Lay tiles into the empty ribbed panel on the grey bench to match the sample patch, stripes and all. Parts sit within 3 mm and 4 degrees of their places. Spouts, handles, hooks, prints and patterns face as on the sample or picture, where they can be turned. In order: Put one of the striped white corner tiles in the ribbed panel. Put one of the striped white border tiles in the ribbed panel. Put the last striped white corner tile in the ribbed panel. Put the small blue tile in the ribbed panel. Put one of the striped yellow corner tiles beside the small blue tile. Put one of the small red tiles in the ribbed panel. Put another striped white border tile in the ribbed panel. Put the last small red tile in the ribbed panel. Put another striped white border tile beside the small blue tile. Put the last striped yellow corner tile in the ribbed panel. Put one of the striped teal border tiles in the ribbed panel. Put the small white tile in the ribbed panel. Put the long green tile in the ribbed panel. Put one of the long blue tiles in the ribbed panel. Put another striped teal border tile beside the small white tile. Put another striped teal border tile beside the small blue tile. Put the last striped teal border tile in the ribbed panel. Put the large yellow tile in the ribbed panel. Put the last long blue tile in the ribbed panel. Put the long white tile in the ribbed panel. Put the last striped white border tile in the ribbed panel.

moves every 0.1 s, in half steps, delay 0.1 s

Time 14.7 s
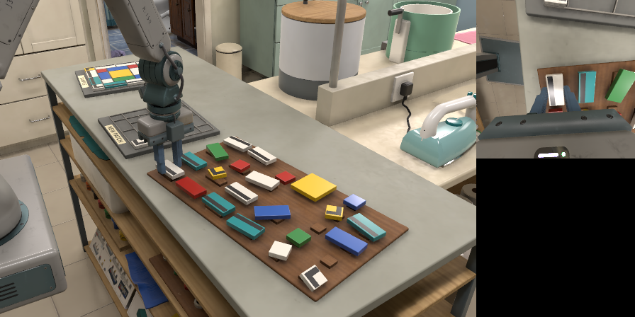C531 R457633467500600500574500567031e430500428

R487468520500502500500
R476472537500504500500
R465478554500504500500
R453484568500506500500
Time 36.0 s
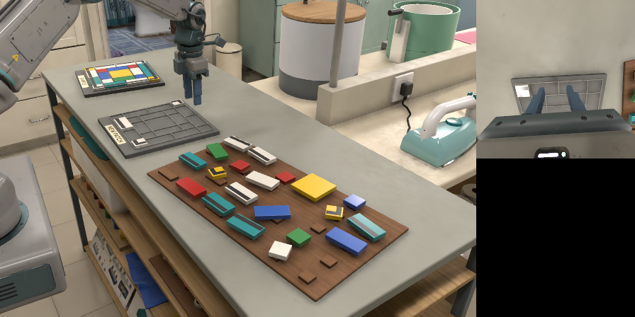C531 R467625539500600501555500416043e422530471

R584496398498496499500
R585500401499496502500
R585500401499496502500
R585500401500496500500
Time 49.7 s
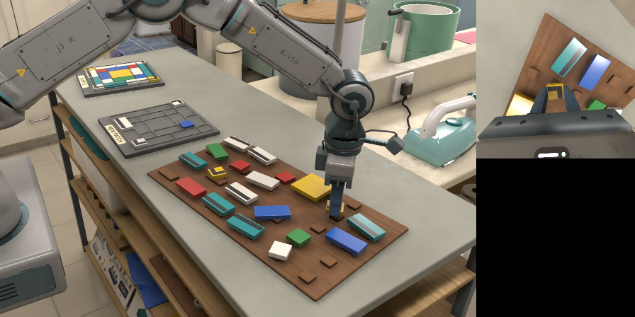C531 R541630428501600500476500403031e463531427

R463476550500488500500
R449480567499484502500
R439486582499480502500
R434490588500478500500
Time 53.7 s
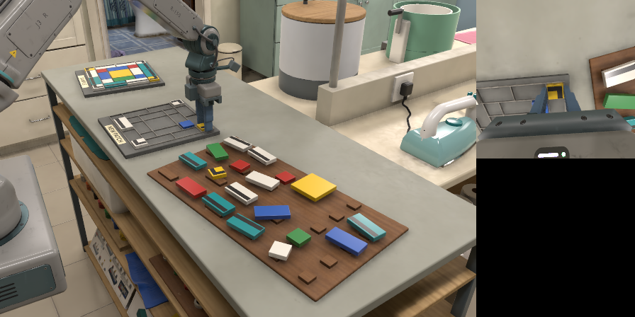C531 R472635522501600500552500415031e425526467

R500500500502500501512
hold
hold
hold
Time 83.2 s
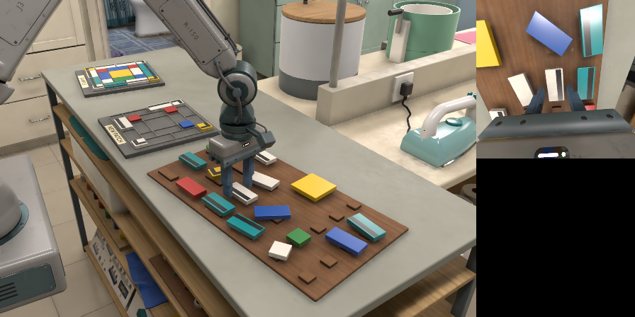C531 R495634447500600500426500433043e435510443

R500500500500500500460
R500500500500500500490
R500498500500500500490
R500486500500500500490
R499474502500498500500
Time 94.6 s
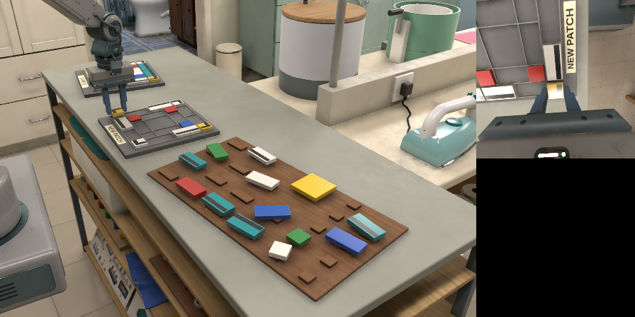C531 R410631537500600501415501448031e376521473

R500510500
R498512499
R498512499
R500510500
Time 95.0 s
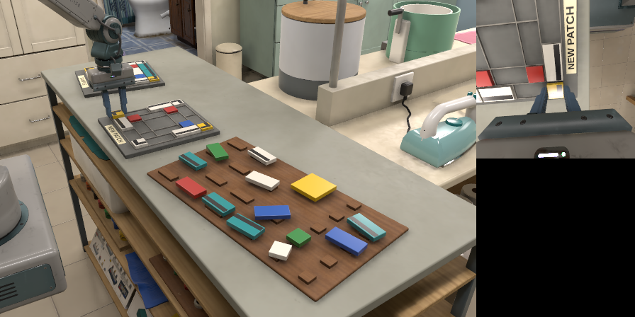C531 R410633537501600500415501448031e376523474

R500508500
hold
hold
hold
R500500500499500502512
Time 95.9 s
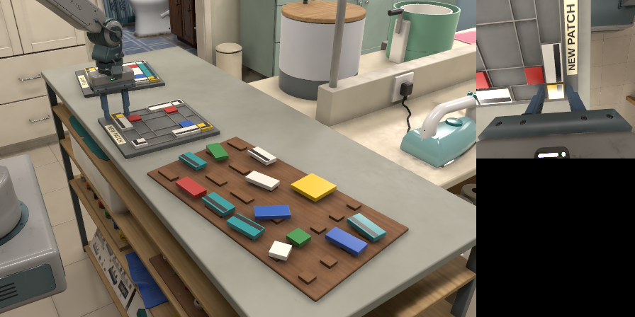C531 R410634537500600500415500448043e376524475

R500480500
R506472492
R516470477
R532474457500498500500
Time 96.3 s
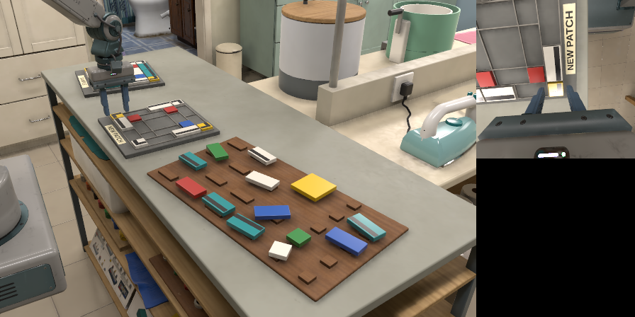C531 R411629535500600500415500448043e377520472

R550478435500496500500
R561482418500496500500
R570486407500494500500
R572492401500494500500e536462462
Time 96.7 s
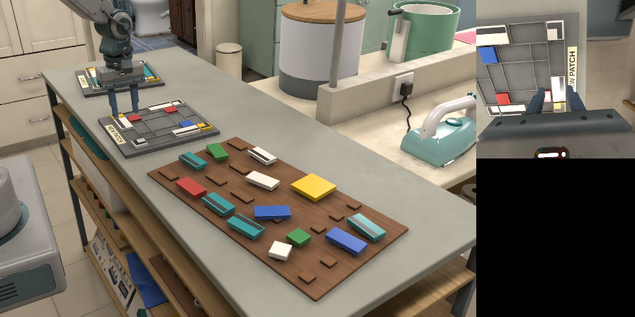C531 R424625519500600500416501445043e383510464

R573496400500496500500
R573496400498496499500
R576498399498494499500
R575500401499494502500
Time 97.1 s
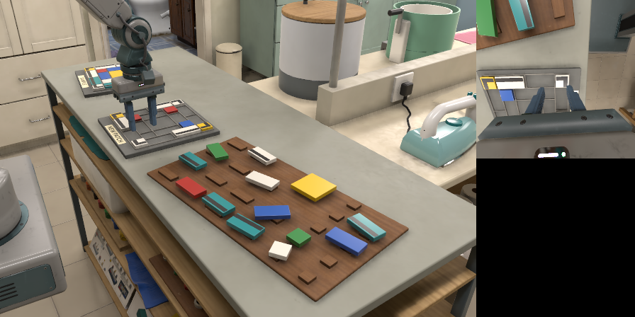C531 R438625499501600500418501442043e390505458

R575500401499494502500
R575500401
R573500400500496500500
R575500401500494500500
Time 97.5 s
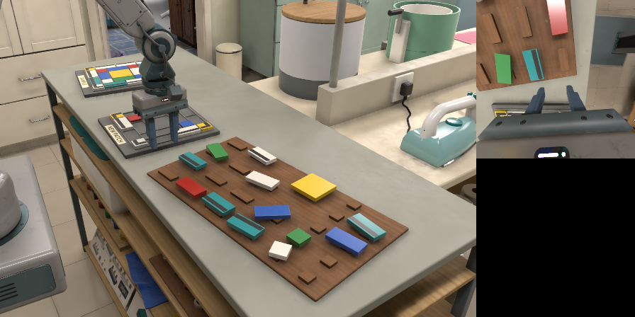C531 R454625478500600500420500439043e402500450

R575502401498494499500
R575504401498496499500
R575506401500496500500
R570508407500494500500
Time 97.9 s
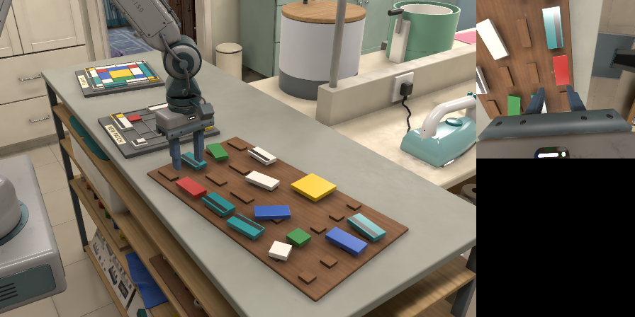C531 R470625456500600500423500436043e414499442

R561508418
R551508433500498500500
R539508449500498500500
R525506466
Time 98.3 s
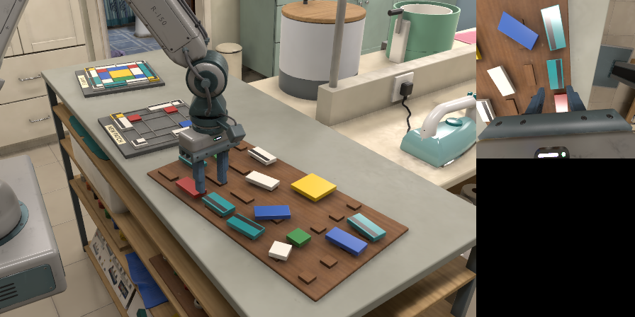C531 R483627439500600500425500434043e425500436

R514502483
R506500492
hold
hold
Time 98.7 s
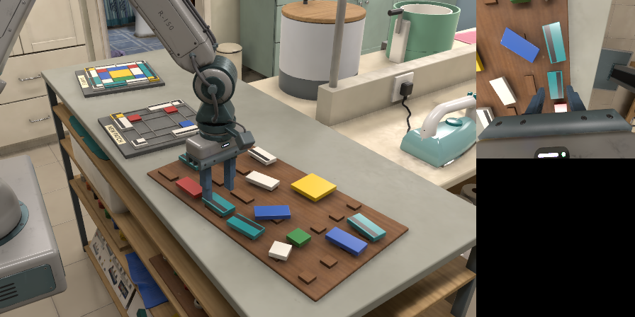C531 R485628435500600500425500434043e429501434

R500500500
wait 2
R500512500500498500500
R500524500
R498526499
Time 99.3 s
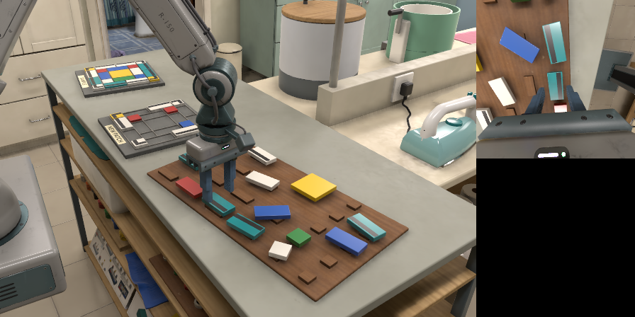C531 R485630435500600500426500433043e429502435

R500520500
R500512500
R500508500
hold
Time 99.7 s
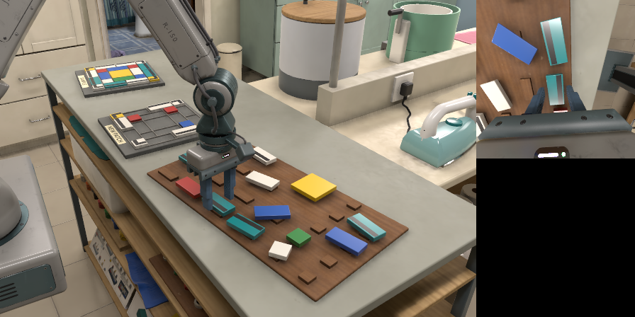C531 R485633435500600500426500433043e432504436

R500502500500500500460
R500500500500500500460
R500500500500500500461
hold
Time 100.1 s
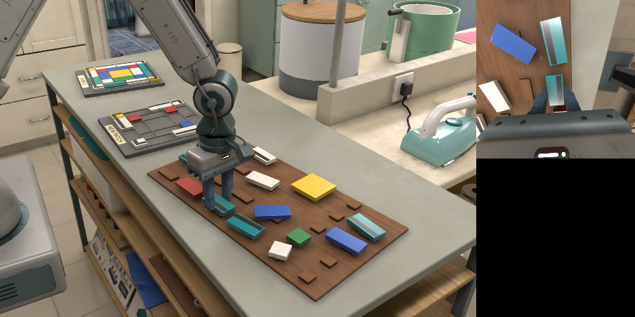C531 R485634435500600500426500433031e433504436

R500496500
R500486500
R499474502
R493470512500492500500
R485472529500484500500
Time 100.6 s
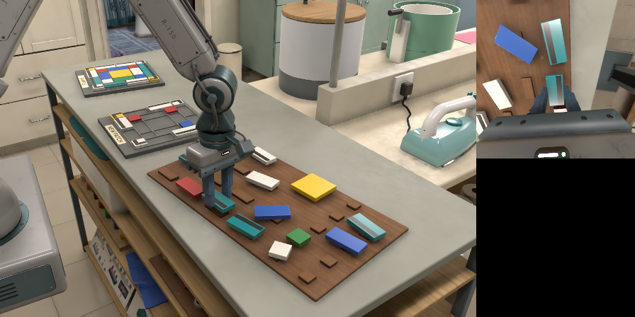C531 R485630435500600500426500433031e429502435

R472476547500474500500
R461482564500464500500
R454486576500456500500
R451490584500452500500
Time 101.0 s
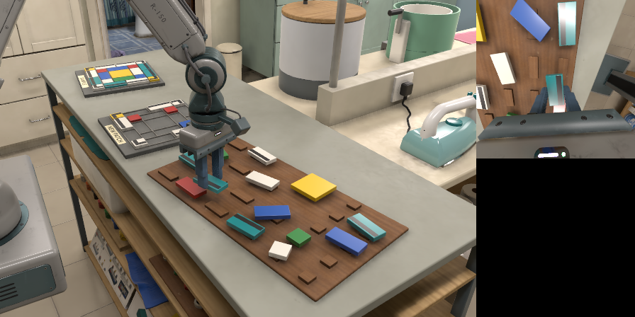C531 R478625447501600500443500418031e422499436

R450494588500452500500e466498524
R450496588500452500500e469502526
R450498588500450500500e474502523
R450500585502450501500e478504524
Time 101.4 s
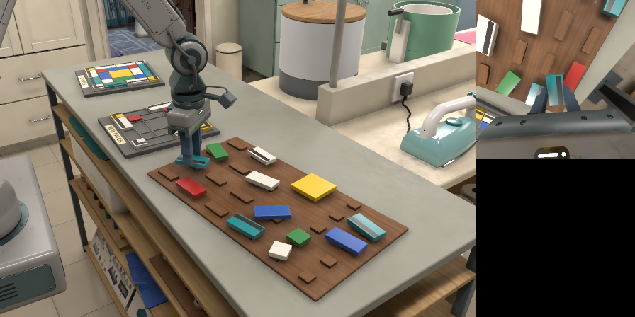C531 R469624464501600500472500404031e416499440

R450502585502452501500e482508526
R450504588500452500500e483510527
R450506588500450500500
R451510586502450501500
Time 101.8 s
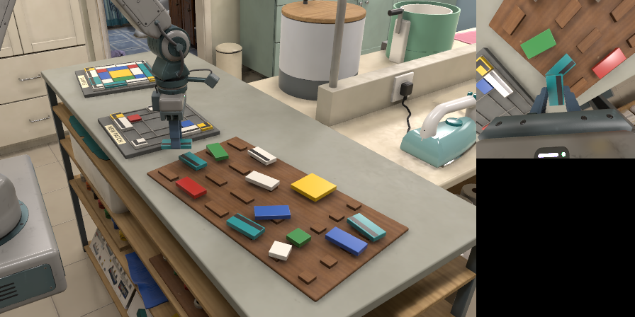C531 R456625485501600500514500401031e411501448

R456512577502456501500
R460516566500464500500
R469516552501472498500
R478516536500478500500
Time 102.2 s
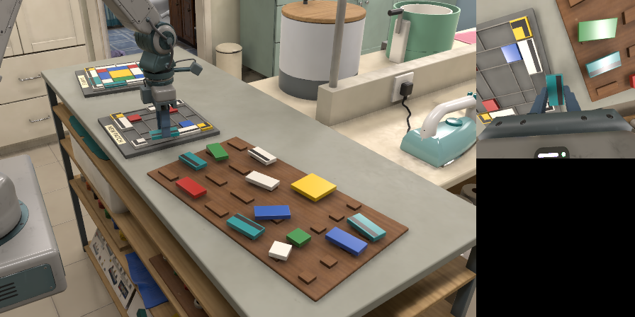C531 R447628501501600500544500410031e409505454

R488514521502488501500
R496512512502494501500
R498506506
hold
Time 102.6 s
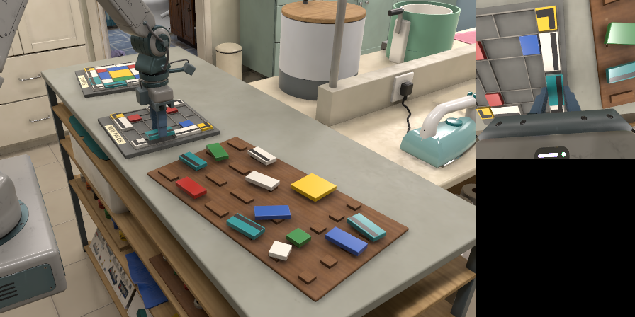C531 R445631506500600500551500414031e410507456

hold
hold
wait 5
R500504500
R500510500500498500500
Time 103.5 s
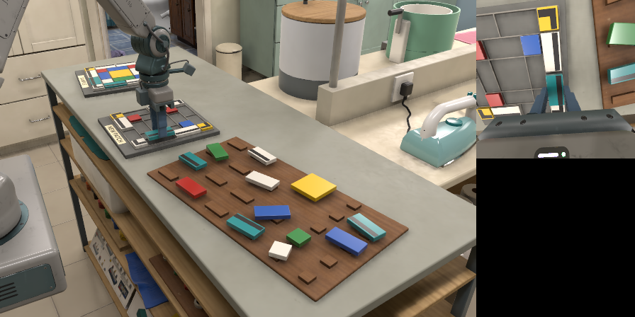C531 R445631506500600500551500414031e410508457

R500512500
R500510497
R500508497
R500508500
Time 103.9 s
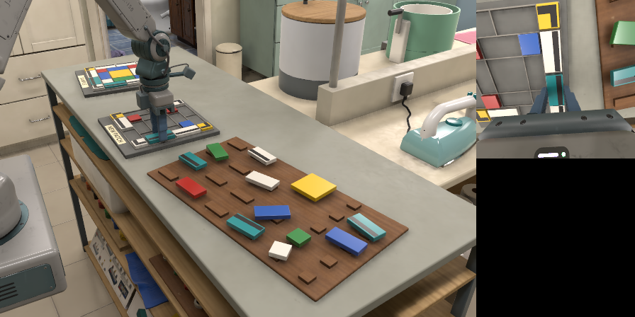C531 R445634506500600500552500415031e411509458

hold
hold
hold
R501500498500500500512
hold
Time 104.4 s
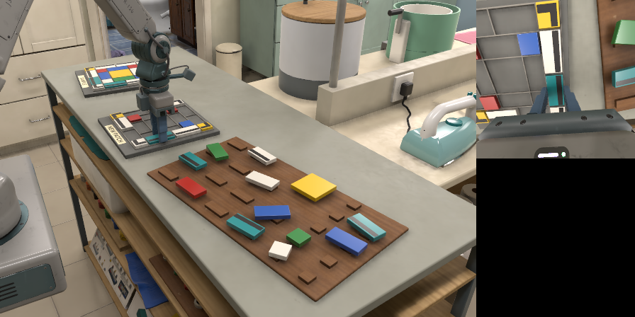C531 R445634506500600500552500415032e411509458

hold
hold
R500492500
R500480500
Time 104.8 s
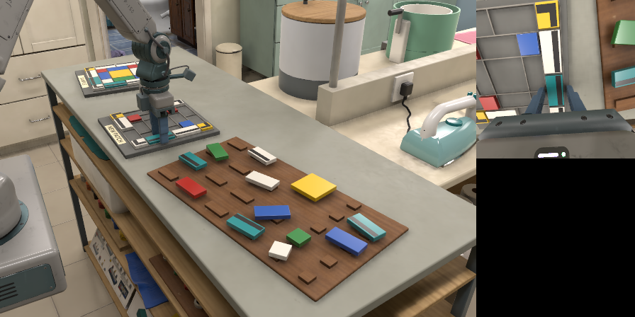C531 R445634506500600500552500415043e411509458

R505472491
R514470476500496500500
R531474455500492500500
R544478435500488500500
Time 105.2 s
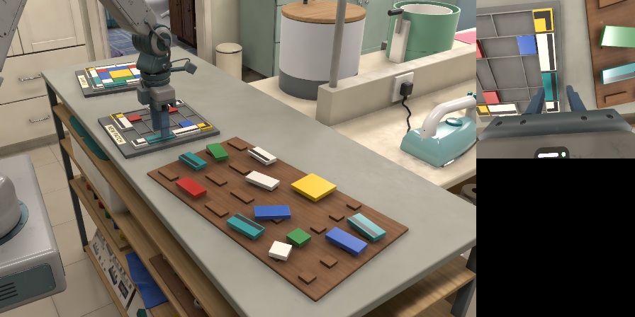C531 R448628501500600501555500416043e412505453

R554482417500486500500
R562488406500484500500
R567492400500482500500
R569494399498482499500
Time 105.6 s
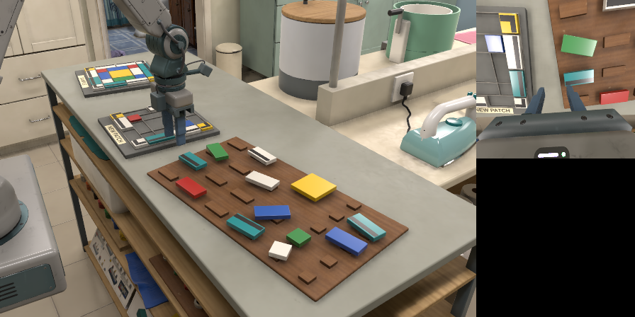C531 R459625484500600501563500422043e417501444

R567496397498482499500
R567498397499482502500
R567500397499482502500
R567502397500482500500
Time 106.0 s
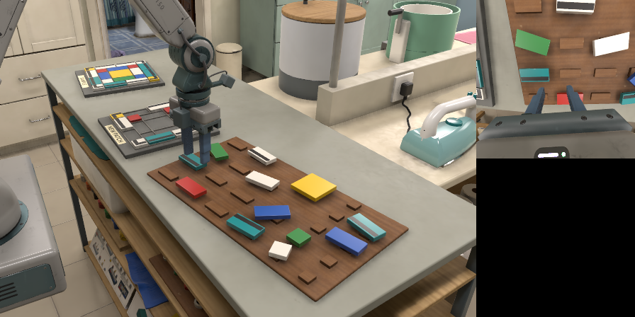C531 R474624461500600500573500432043e425498432

R567500397500482500500
R569500399498482499500e534506458
R567502400498482499500e534510461
R567502400500482500500
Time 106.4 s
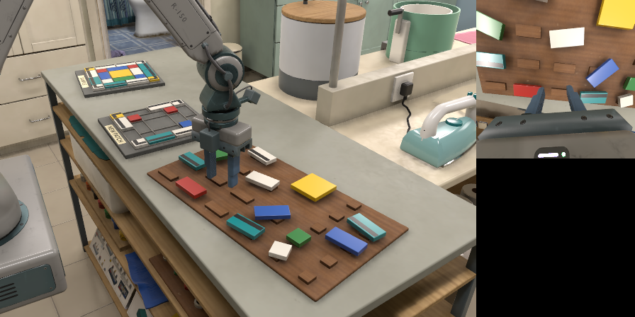C531 R490625436500600500583500444043e435499420

R568504396500482500500
R570506397500482500500
R564508405498484499500
R556510417498486499500
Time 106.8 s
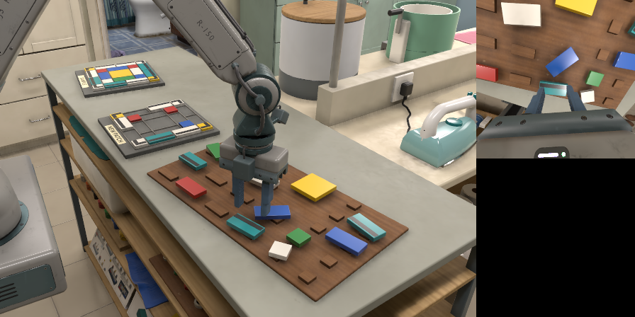C531 R505626414500600500589500455043e445503408

R545508431500488500500
R536506449500490500500
R525504466
R513502480498498499500
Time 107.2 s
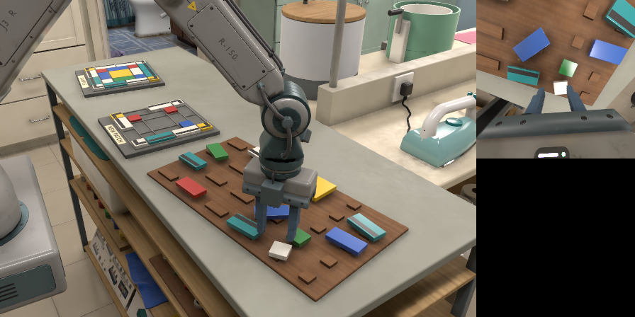C531 R513628402500600500592500461043e450507402

R506500489498498499500
hold
hold
hold
R500512500
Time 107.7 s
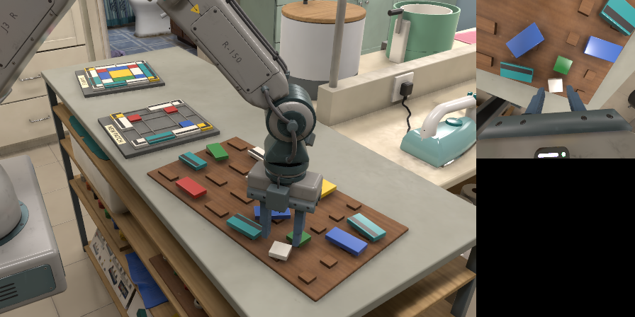C531 R514628401500600499593500462043e450508401

R501524498
R503526497
R501520498501500498500
R498514499
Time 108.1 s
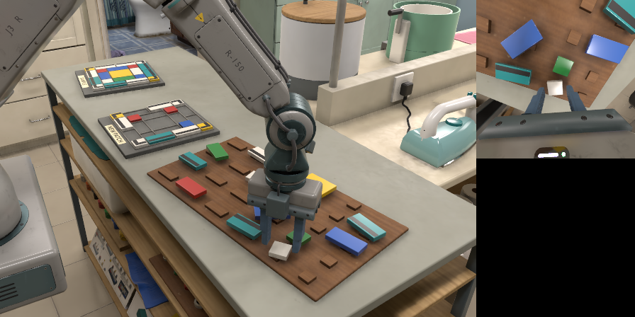C531 R514632400500600499593500462043e453510401

R498510499
hold
R500500500500500500460
R500500500500500500460
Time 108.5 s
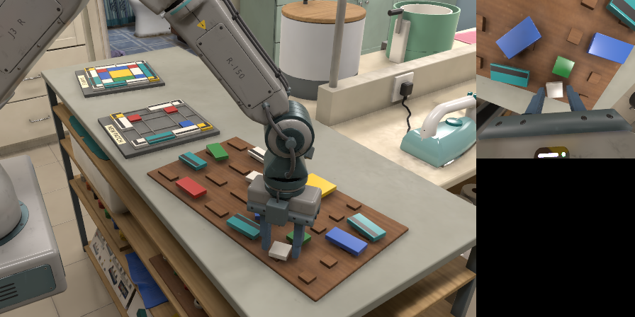C531 R514634400501600499593499462043e453511401

R500500500500500500465
hold
R500498500
R500486500
R499474502
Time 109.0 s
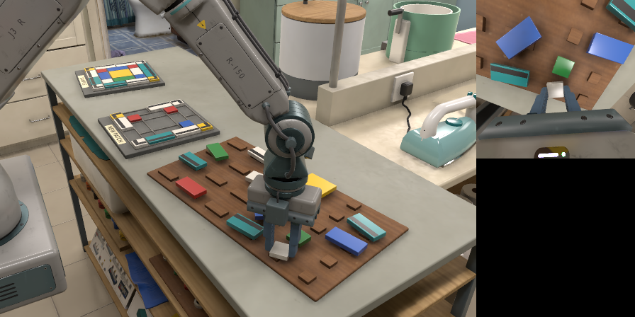C531 R514634400500600499593499462031e453511401

R489470514500496500500
R478472531500492500500
R462476554500486500500
R450480572500482500500
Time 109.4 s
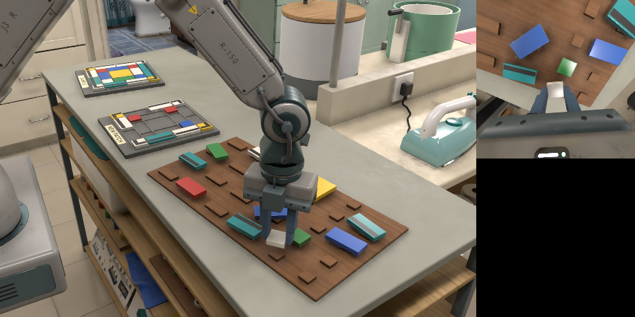C531 R511628403501600500594499465031e449507402

R438486586499480502500
R432490594499478502500
R432494597500476500500
R432496597500476500500
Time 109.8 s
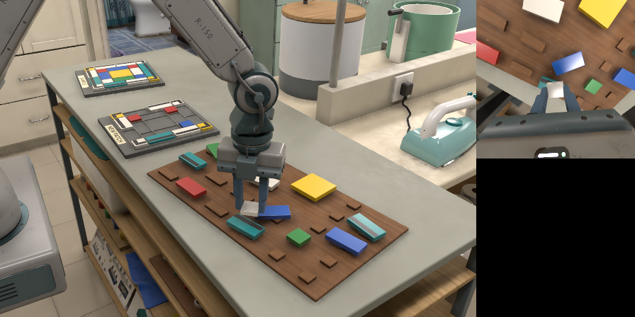C531 R499625421501600499598499479031e441501409

R430498597502476501500
R430500597502476501500
R431500596500476500500
R432500597500478500500
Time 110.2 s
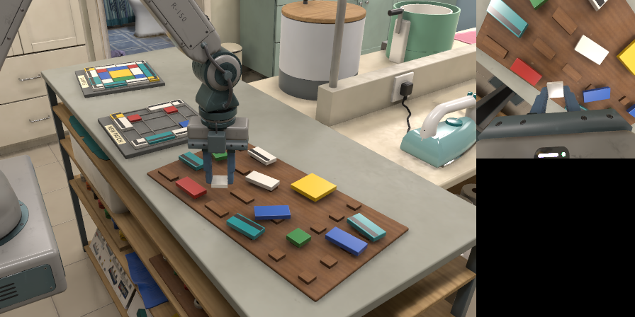C531 R482624445501600499600499500031e432498419

R432500597502478501500e471498546
R431500596502476501500e474500546
R430500597500476500500
R432500597500476500500
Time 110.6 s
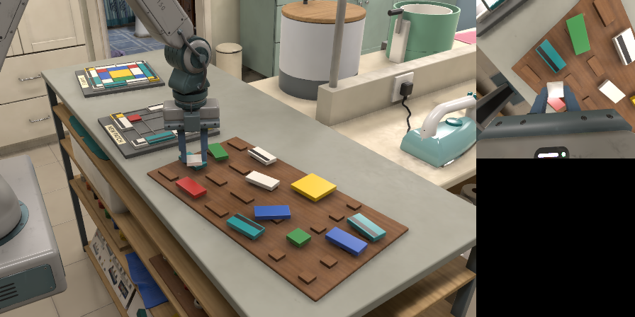C531 R469624464501600500599499515031e427497427

R432502597502476501500
R432502597502476501500
R430506597502478501500
R434510595500478500500
